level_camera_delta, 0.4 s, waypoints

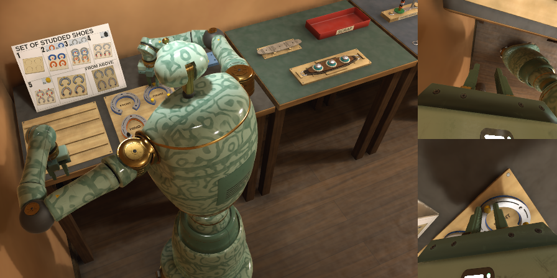R -273 1270 1406, 0 100 0, 99 0 -12, 26. L -546 1178 825, 0 100 0, 92 0 38, 35. Base. Camera 1303, -1 77 64, 100 1 0

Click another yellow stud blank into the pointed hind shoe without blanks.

R517469512500500500499 L500500500500499500500 B500500499
